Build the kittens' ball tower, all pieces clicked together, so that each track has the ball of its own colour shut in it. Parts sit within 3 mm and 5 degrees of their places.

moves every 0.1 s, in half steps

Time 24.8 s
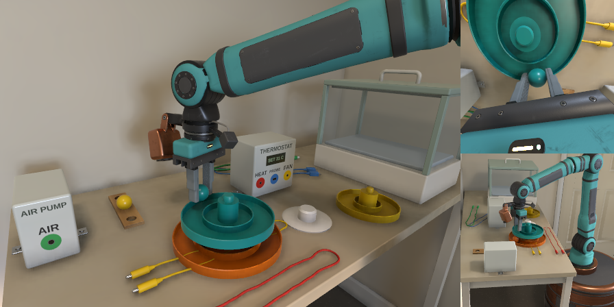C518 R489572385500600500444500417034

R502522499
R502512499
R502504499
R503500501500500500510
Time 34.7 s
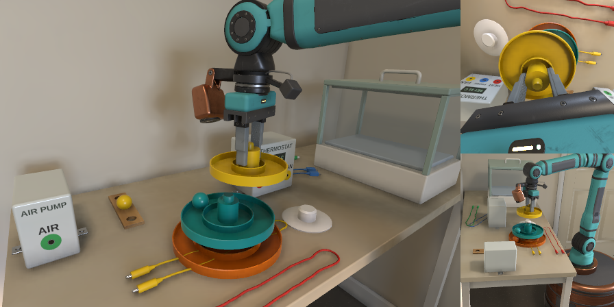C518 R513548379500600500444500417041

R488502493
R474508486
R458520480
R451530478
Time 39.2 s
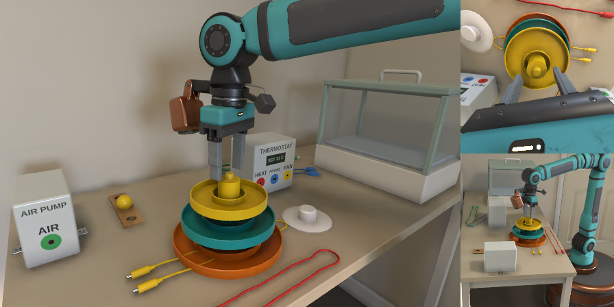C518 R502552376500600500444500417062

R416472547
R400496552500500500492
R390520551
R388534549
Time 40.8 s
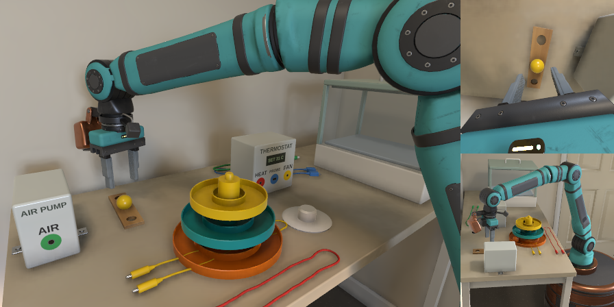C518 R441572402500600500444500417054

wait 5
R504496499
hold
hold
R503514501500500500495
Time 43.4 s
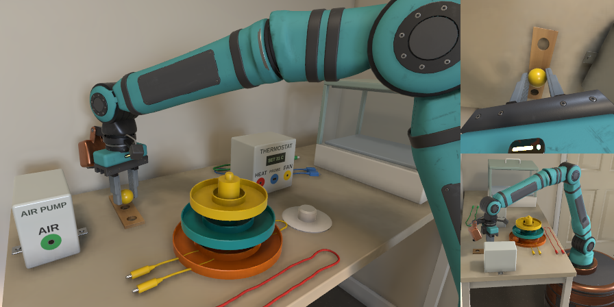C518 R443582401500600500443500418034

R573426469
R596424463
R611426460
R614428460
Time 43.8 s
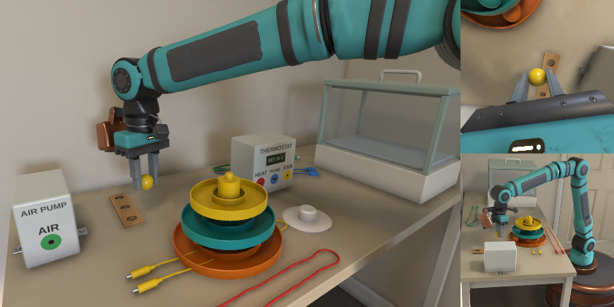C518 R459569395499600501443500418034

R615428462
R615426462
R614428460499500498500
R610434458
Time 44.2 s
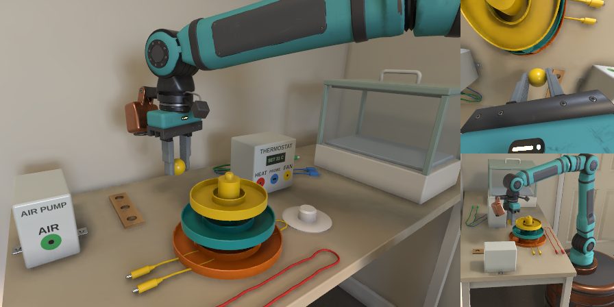C518 R479557388499600500443500418034

R597450462
R583466465
R558482475
R537490484500498500500
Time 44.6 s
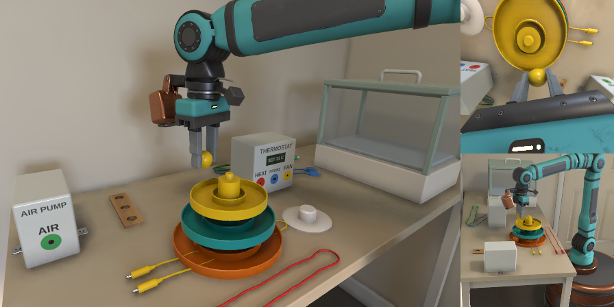C518 R492551383500600500443500418034

R519496492
hold
hold
hold
R502512499
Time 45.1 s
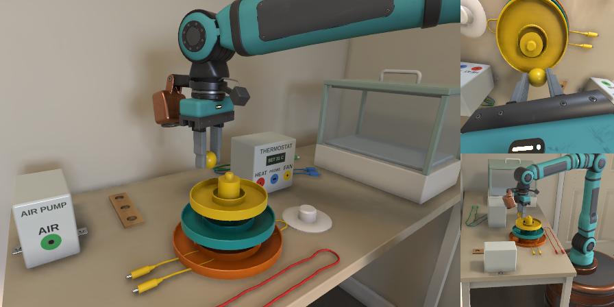C518 R493551382500600500444500417034

R501528497
R501546497
R501552497
R502548499
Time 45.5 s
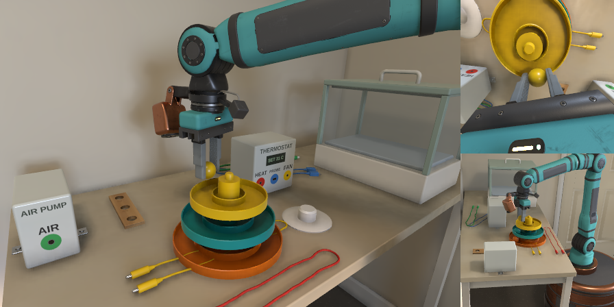C518 R493558382500600500444500417034

R503536501
R503522501
R503510501
R502504499
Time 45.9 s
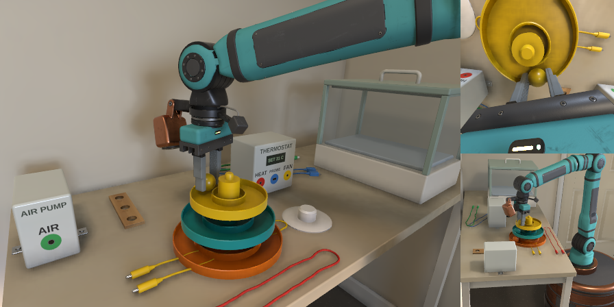C518 R493564382500600500444500417034

R503500498500500500510
hold
hold
hold
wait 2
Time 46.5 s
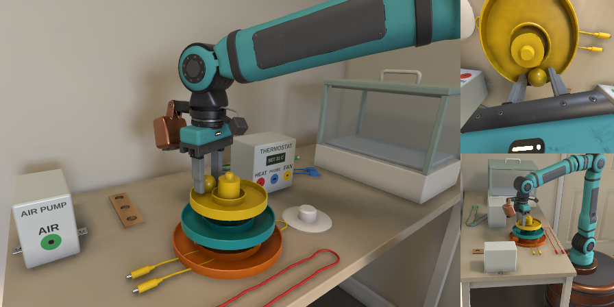C518 R493564382500600500444500417044

R502480499
R503462501
R508446509
R518442519
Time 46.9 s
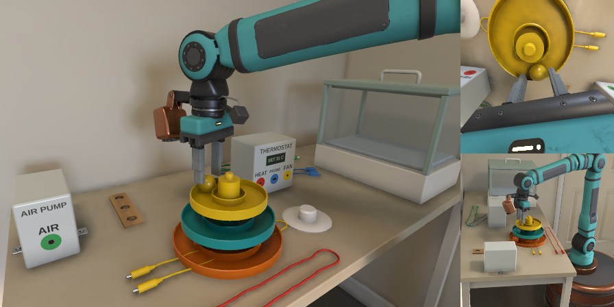C518 R493558383500600500444500417044

R537436533
R554434543500502500524
R581442544
R600460540
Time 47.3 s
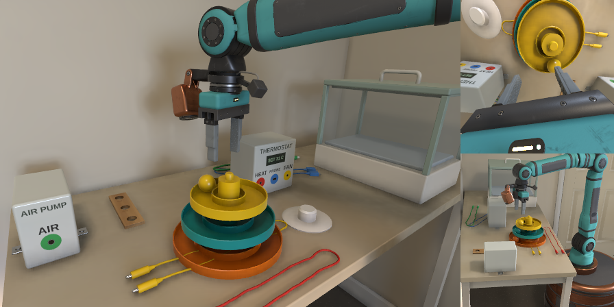C518 R503548390500600500443500418068

R617484531
R622506525
R622528518
R617542514
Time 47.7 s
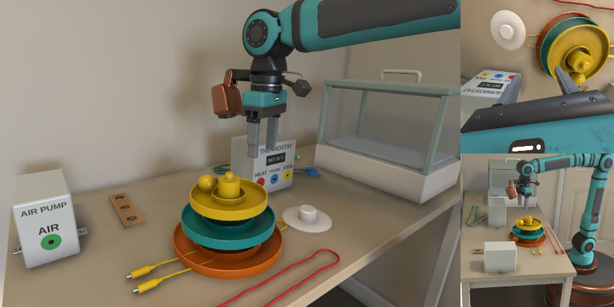C518 R524549394500600500443499418068

R612556510
R603566509
R595576507502498499500
R585580507
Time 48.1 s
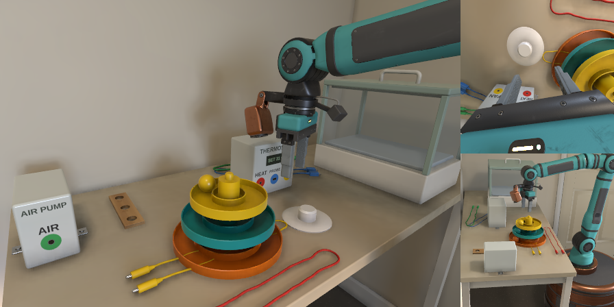C518 R542561396500600500443500418068

R569574505
R554562504
R536544502
R522528500
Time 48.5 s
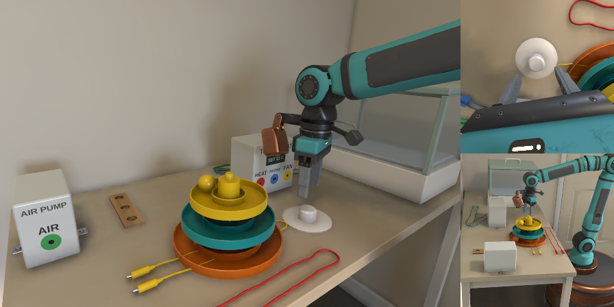C518 R551572397500600500444500417068

hold
R504502499
hold
R502498499
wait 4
R499500498
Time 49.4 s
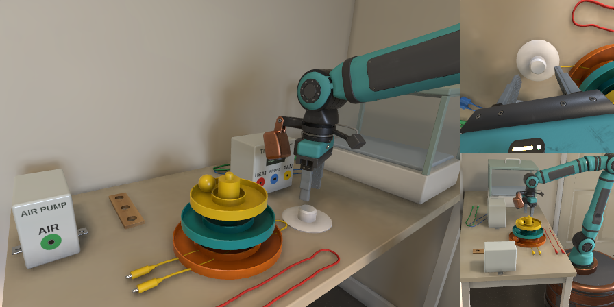C518 R551573397500600500444500417068

hold
hold
hold
R501516497
R499534498
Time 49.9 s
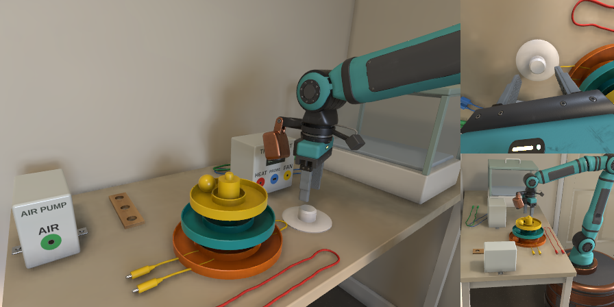C518 R551574397500600500444500417068

R499556498
R499564498
R501558497
R502546499
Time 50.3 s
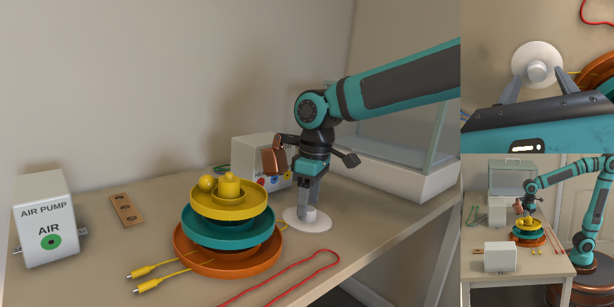C518 R551585397500600500444500417068

R502526499
R502516499500500500460
R502506499500500500460
R502502499500500500460
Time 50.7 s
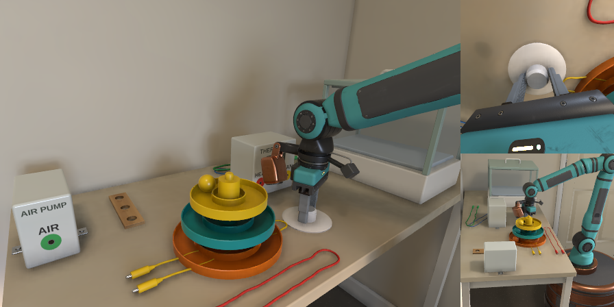C518 R551589397500600500444500417042

R502500499500500500490
R502500499500500500490
R502500499500500500490
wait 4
R499480498
R499458498
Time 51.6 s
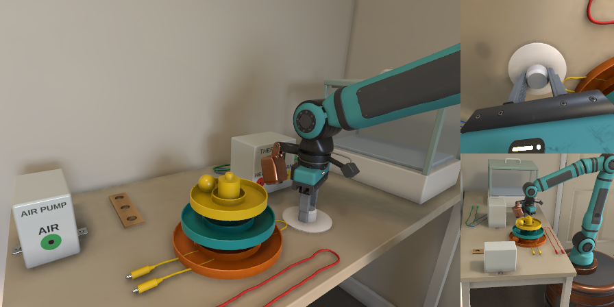C518 R551587397500600500444500417041

R497424495
R494400492
R484382487
R472376483
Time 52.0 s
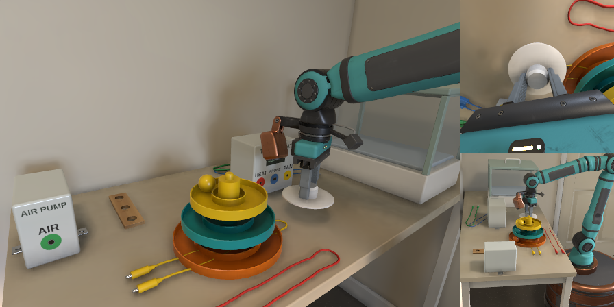C518 R549570395500600500444500417041

R454380476
R438388470
R422404461
R410418453
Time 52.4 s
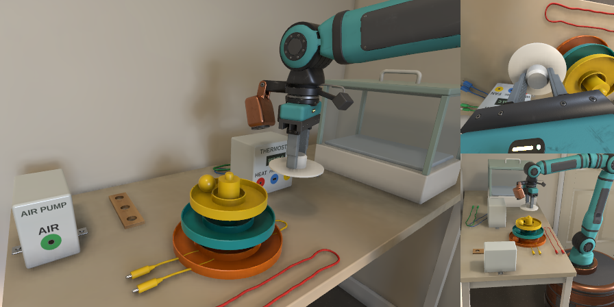C518 R538552390501600501444501417041

R399438448
R391454444
R388470443
R390478445
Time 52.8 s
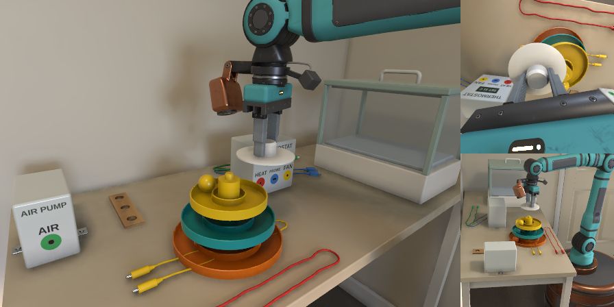C518 R519544381501600501444501417041

R402486453
R419492463
R445496477
R468498485
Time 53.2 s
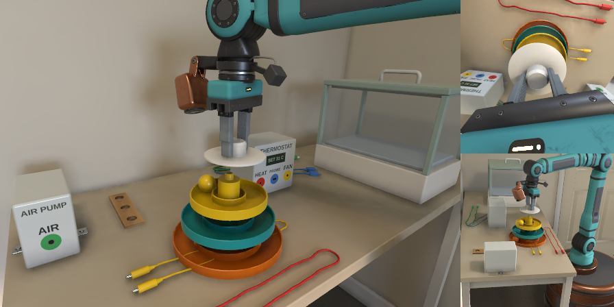C518 R505542375501600500444501417041

R485498493
hold
hold
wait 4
R504496499
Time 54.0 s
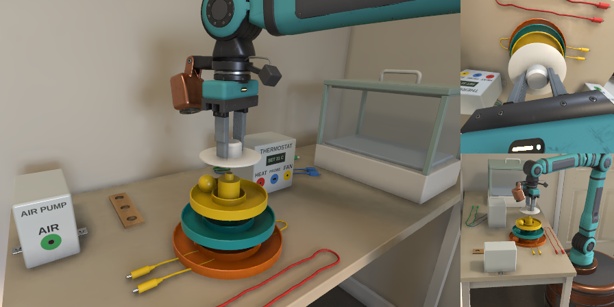C518 R504543374500600500444500417041

hold
hold
hold
R503518501
R503538501
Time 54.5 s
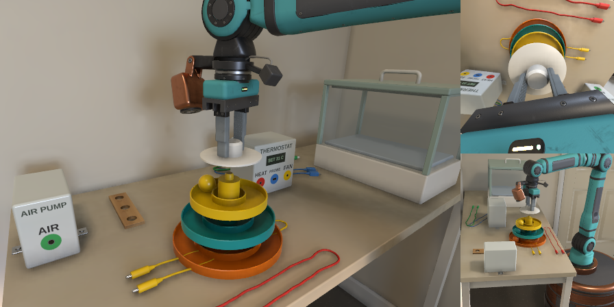C518 R504543374500600500444500417041

R503554501
R502554499
R502542499
R502526499
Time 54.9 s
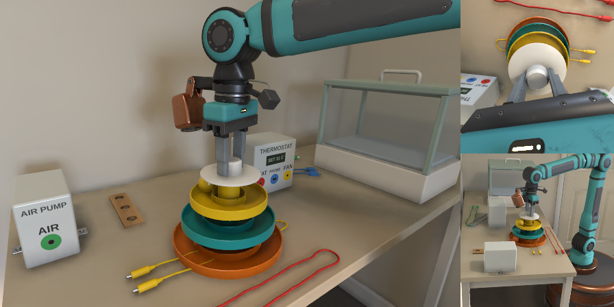C518 R504552374500600500444500417041

hold
hold
hold
R504512499
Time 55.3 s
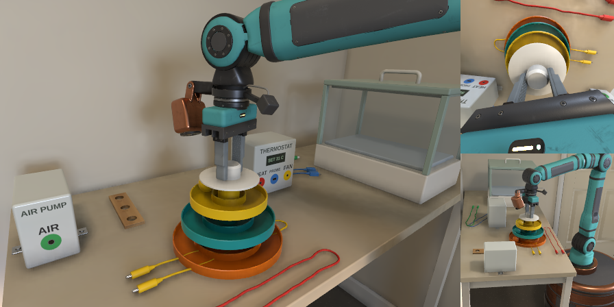C518 R504554374500600500444500417041

R504522499
R504534499
R504540499
R504542499
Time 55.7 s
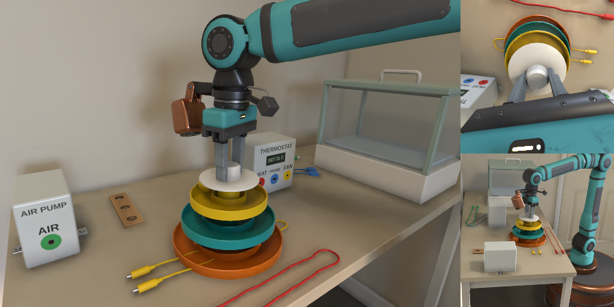C518 R504554375499600501444500417041

R504540499
R504526499
R504510499
R504500499
R506490498
R506486498
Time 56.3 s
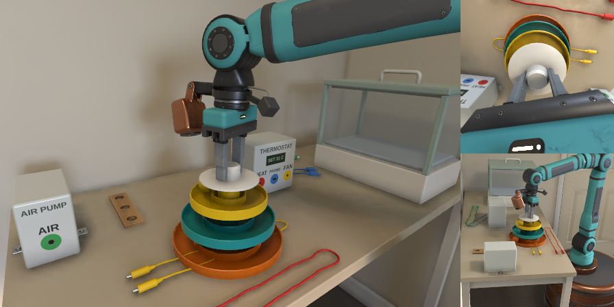C518 R504554375499600500444500417041

hold
R504484499
R502486499
hold
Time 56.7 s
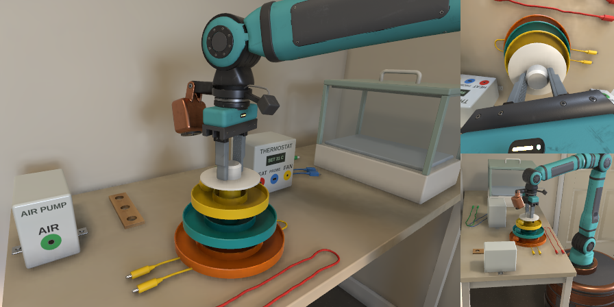C518 R504554375501600500444500417041

hold
hold
hold
R503496501
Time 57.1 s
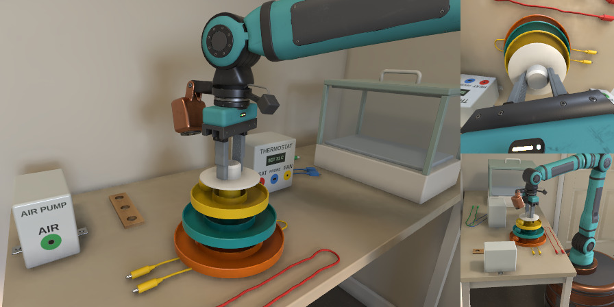C518 R504553374500600500444500417041

R503502501
R503504501
R502504499500500500521
hold
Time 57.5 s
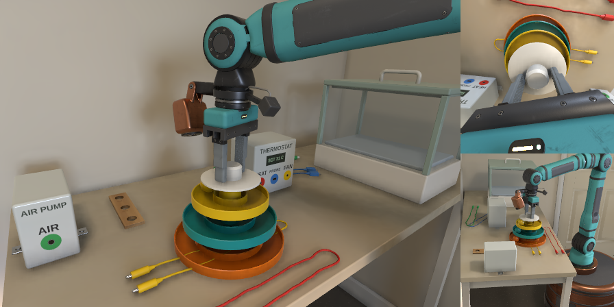C518 R504554375500600500444500417062

hold
hold
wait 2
R503480498
R503458498500500500540
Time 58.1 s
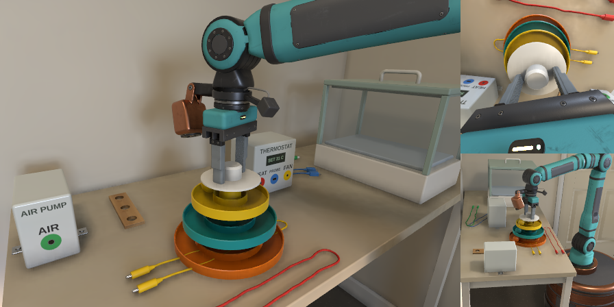C518 R504554375500600500444500417062

R510426493500500500540
R519406489500500500535
R531394481
R537392477
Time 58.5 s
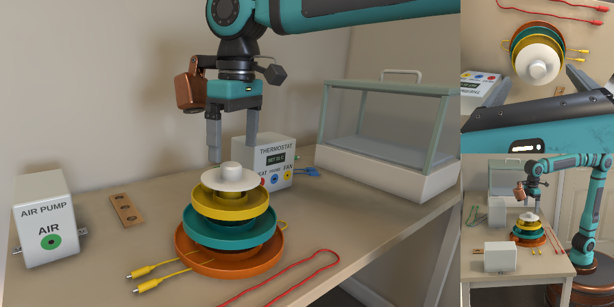C518 R507540373500600500444500417110

R536406478
R531426481
R521454488
R514472493
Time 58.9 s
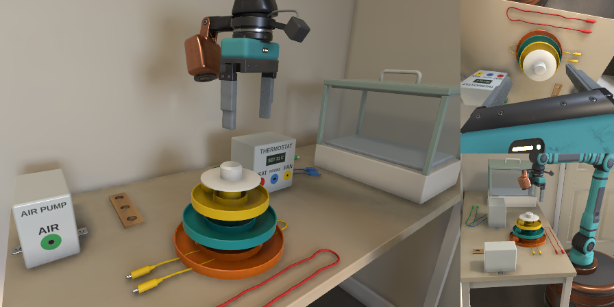C518 R512526370500600500444500417110

R508486494
hold
hold
hold
